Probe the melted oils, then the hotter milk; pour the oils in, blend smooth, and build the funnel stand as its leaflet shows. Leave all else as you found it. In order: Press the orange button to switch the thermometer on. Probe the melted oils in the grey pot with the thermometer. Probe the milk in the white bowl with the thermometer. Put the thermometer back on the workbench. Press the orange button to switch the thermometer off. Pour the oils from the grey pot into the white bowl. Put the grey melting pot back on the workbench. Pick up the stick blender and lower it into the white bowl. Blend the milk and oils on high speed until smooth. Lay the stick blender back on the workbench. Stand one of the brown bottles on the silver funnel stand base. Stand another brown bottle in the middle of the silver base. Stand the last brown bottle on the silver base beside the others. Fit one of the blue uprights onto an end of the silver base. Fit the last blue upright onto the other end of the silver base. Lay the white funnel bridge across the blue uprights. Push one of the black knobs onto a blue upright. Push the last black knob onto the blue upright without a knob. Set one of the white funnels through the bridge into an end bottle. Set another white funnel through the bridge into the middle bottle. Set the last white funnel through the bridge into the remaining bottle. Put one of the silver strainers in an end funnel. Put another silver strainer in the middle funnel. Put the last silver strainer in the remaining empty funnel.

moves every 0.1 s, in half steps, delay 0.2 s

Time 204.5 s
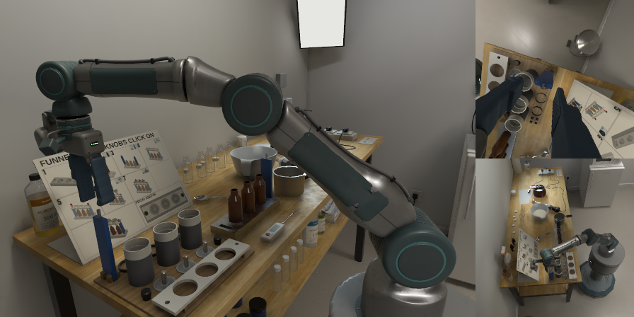C517 R413568415500600501417499555054e506517399

R507548500
R506546502499502502500
R506546502
R506546499499500502495
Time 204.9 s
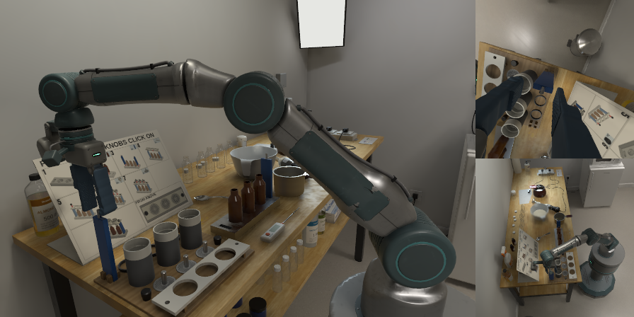C517 R413575415500600501417500555054e507516399

R507536498
R508524499
R508510499
hold
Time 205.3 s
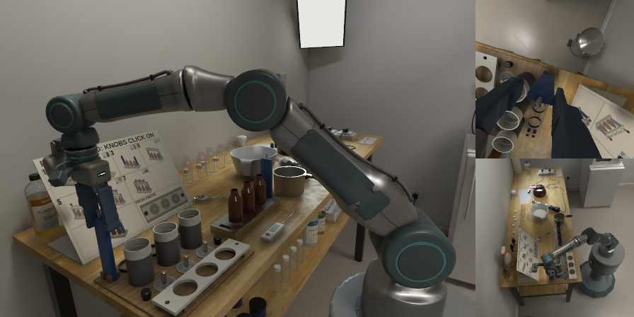C517 R413585415500600501417500556049e508515399

R503498500
R503498500500500500460
R503498500500500500460
R504498501500500500460
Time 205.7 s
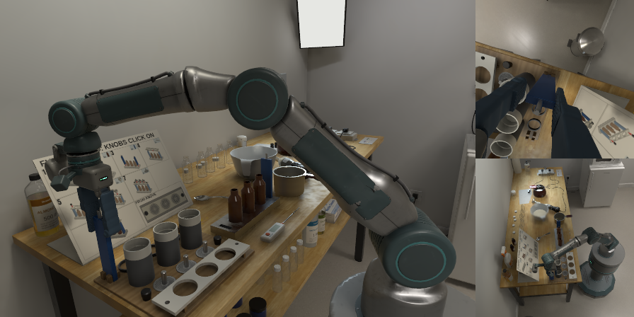C517 R414587415500600501417499556049e508514399

hold
hold
hold
R502472501
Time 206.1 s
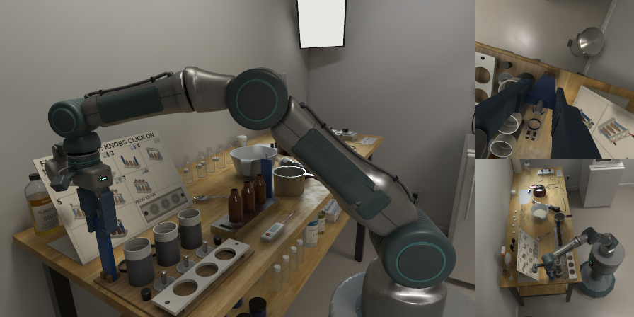C517 R414587414500600501417499556039e508514399

R502444501
R503416500
R506406502
R520404513
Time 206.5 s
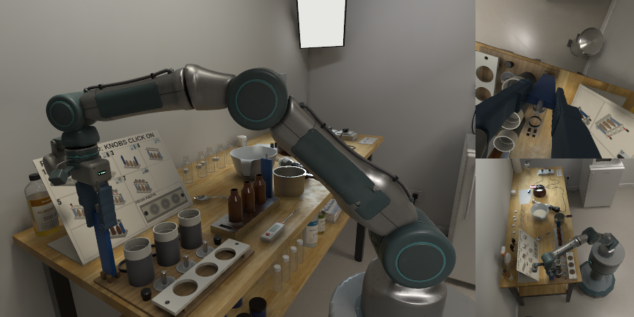C517 R414582415500600501417500556039e508514399

R540414530
R565440547
R582468558
R591486562
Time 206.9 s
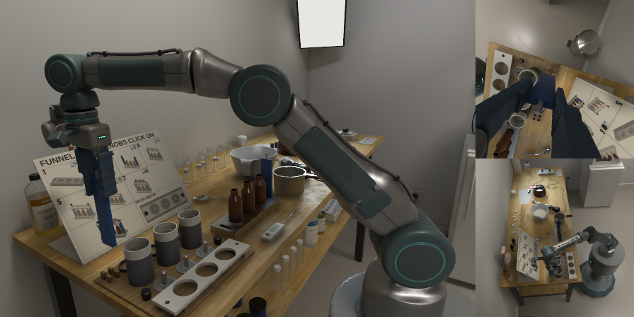C517 R417563417500600501417499556039e511512400

R591490565
R590490564
R590490564
R590490564
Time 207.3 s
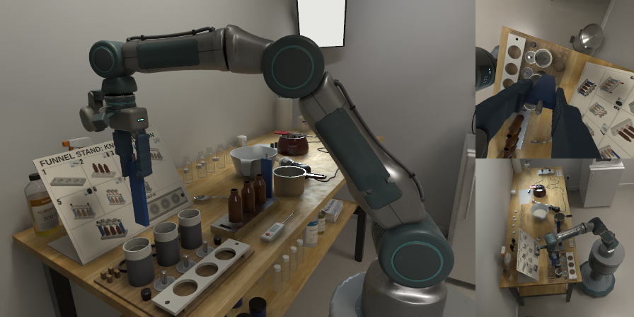C517 R435559430499600500417499556039e527501403

R591490565
R591490565500502497500
R590490564
R588494562
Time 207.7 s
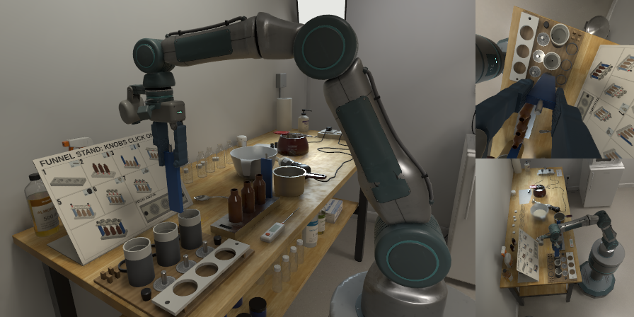C517 R453558443499600500417499556039e541494405

R587500561
R579524555
R564554544
R539580525
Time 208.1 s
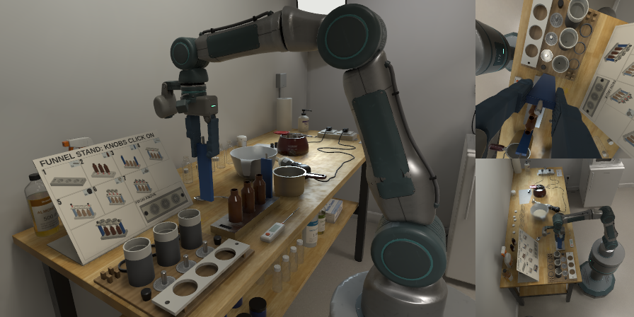C517 R472557456500600500417500556039e552490405

R517590508
R504578498
R500556497
R501528498
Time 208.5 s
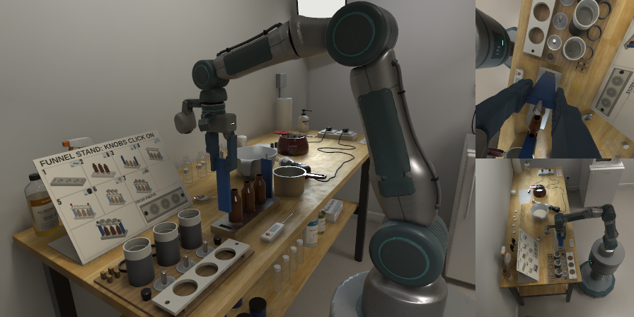C517 R481573463500600500417500556039e555490407

R501510498
hold
hold
hold
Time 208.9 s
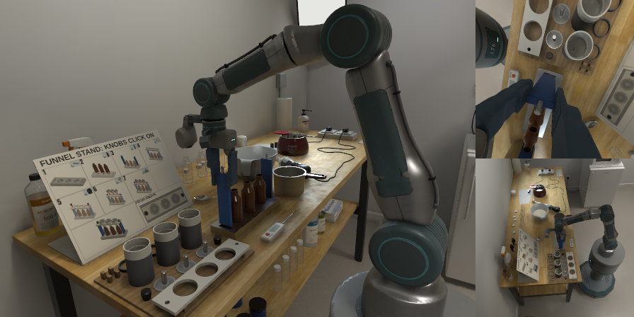C517 R481581463500600500417500556039e553490408

hold
hold
R501498496
R499498494
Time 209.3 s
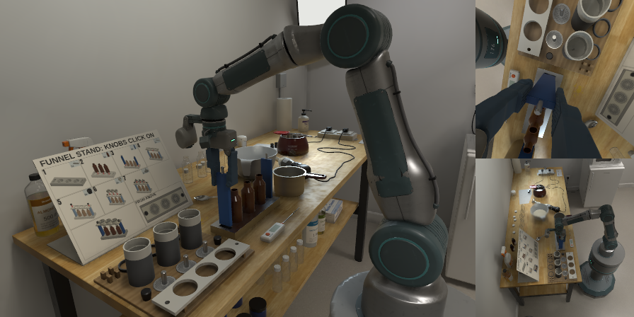C517 R481581463500600500417500556039e553490408

hold
hold
hold
R503502500502500501500
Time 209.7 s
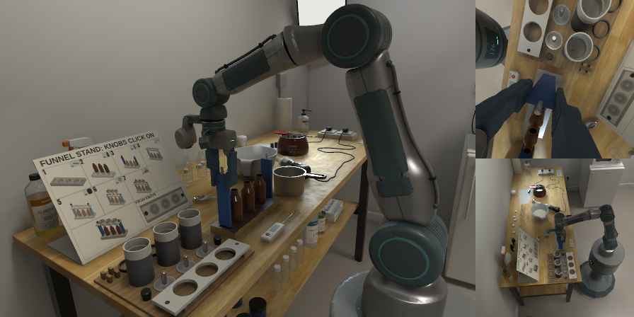C517 R480581462500600500417500556039e553490407

R500508500
R500508500
R500506500
R501504498
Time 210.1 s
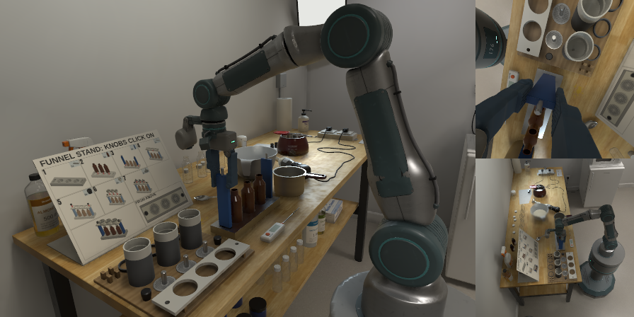C517 R480582462500600501417499556039e553490407

R501502498
hold
hold
hold
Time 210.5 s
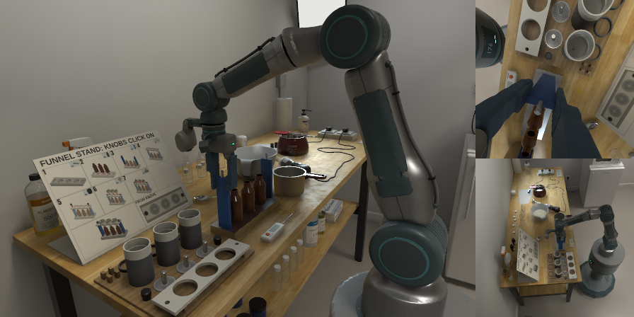C517 R480584463500600501417500556039e553491408

R502512497
R502524497
R501520498
R501508498
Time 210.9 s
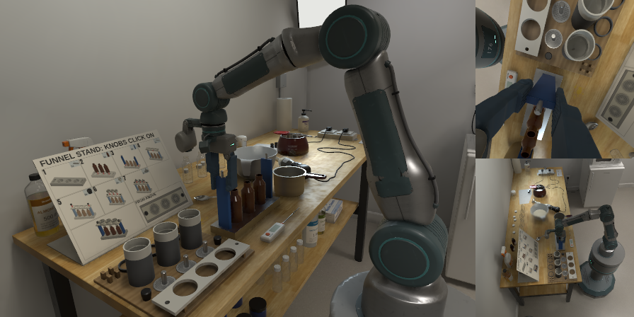C517 R480585463500600501417500556039e552491408

hold
hold
R498500499500500500512
R497500500
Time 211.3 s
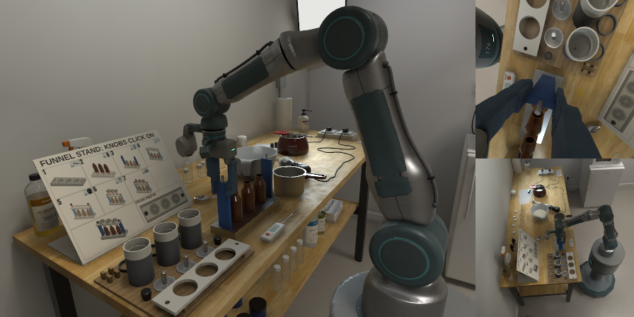C517 R480587463500600501417500556039e552491408

hold
hold
hold
hold
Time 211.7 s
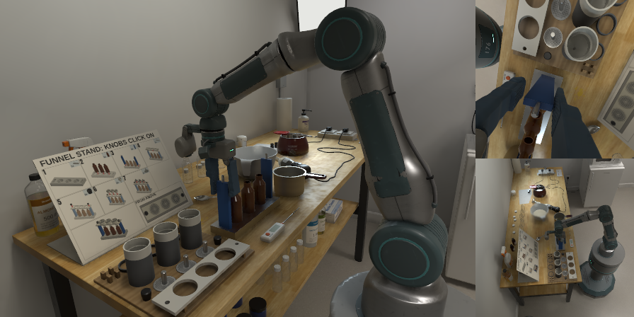C517 R480588463501600501417500556051e551491409

hold
R500476500
R499452502
R500426500
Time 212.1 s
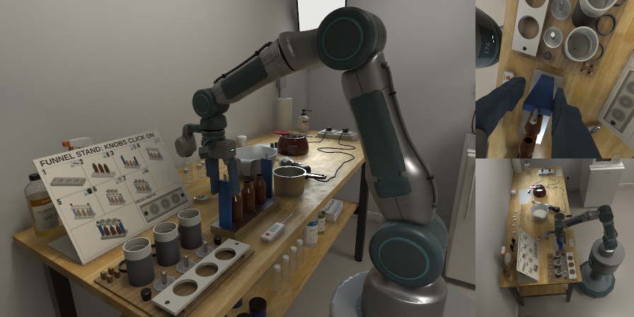C517 R480588463500600501417500556051e551491409

R499418494500500500504
R494436475502500501500
R488470453500500503509
R485512431502500504500
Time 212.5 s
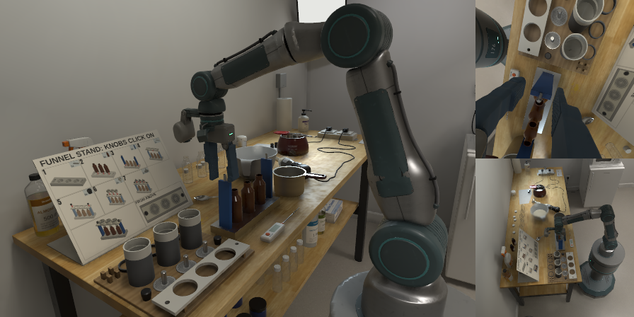C517 R479575463500600501417500556051e554490407

R482540418502500504506
R480554411502500504500
R478556413502500504505
R481556413502500504500
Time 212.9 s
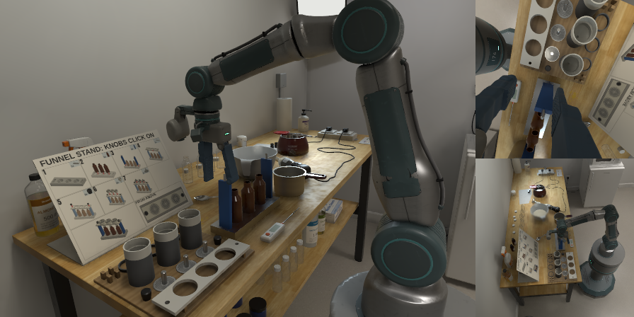C517 R476575450498600503417497556066e557488401

R481554413502500504506
R481554413501500506500
R482556415501500506503
R483564427
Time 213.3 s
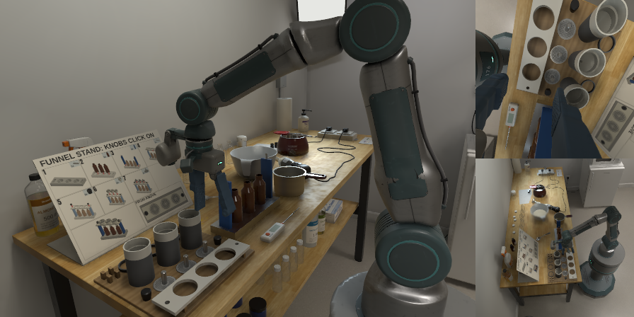C517 R471587432495600505418493556077e556488397

R487568442500500503500
R494562468
R501550488
R503528500
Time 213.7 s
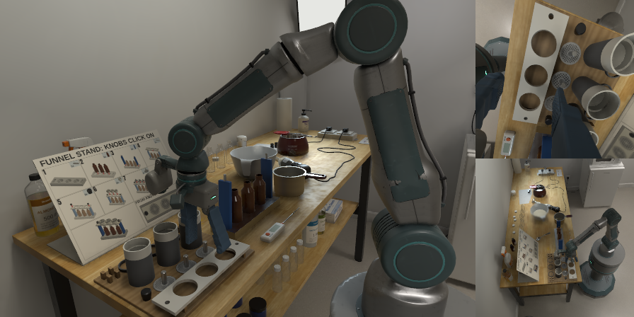C517 R467601417493600507418491556080e552489394

R502512501
hold
R502498501499500502500
hold
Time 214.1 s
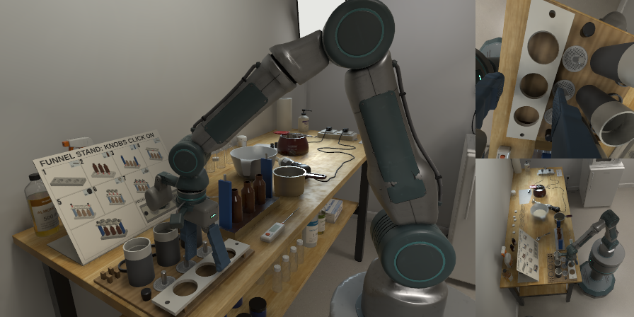C517 R467608415493600506418490556080e548490395

hold
hold
hold
hold
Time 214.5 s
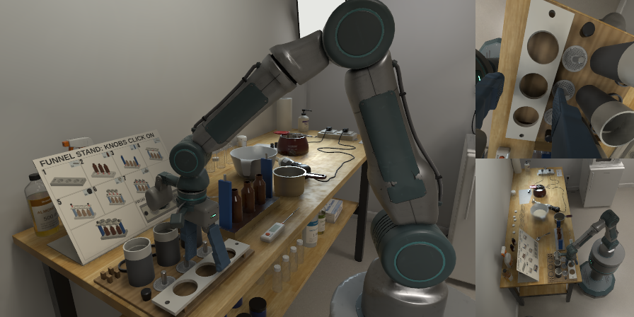C517 R466609415492600506418490556080e548490395

R504496501
hold
hold
R502498501
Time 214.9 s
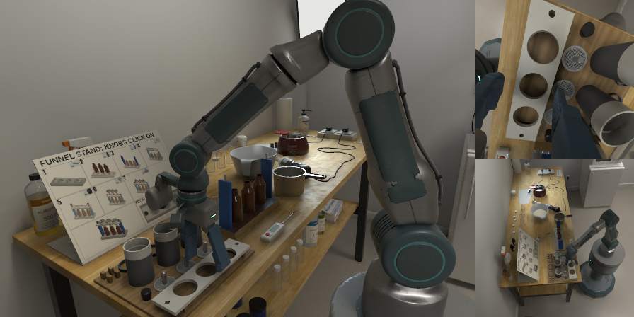C517 R467608415492600506418490556080e548490395

hold
R503510500
R503528500500498500500
R504538498500498500497
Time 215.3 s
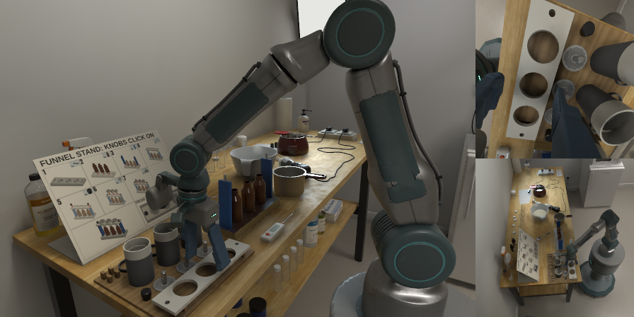C517 R467608416492600506418490556080e548490395

R507532498
R508520496
hold
hold
